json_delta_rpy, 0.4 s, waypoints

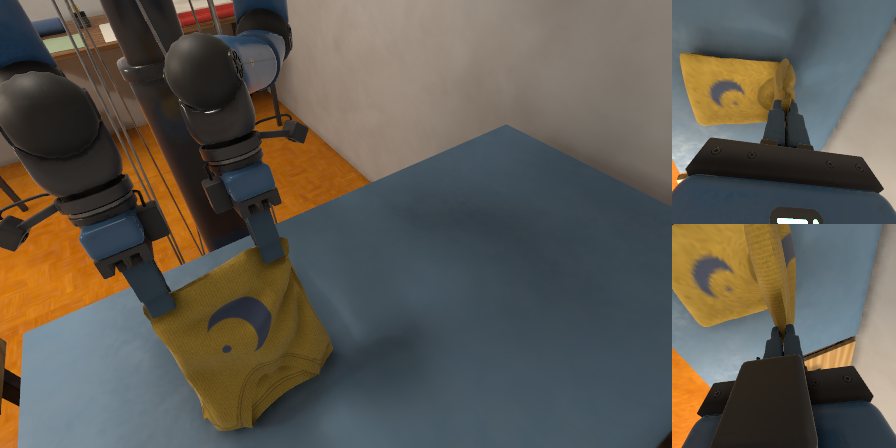R 508 -141 1006, 32 1 -95, 95 2 32, 7. L 505 4 1008, 32 1 -95, 95 2 32, 8. Base. Camera 833 -60 1362, -63 32 -70, 50 86 -5

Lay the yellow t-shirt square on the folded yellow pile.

{"right": {"position": {"x": -122.9, "y": -2.5, "z": -99.9}, "rotation": {"roll": 0.3, "pitch": -18.6, "yaw": 0.1}, "grip": 0.04}, "left": {"position": {"x": -121.6, "y": -2.0, "z": -100.2}, "rotation": {"roll": 0.2, "pitch": -18.5, "yaw": 0.0}, "grip": 0.05}, "base": {"forward": 0.0, "left": -0.1, "turn_left": 0.0}}
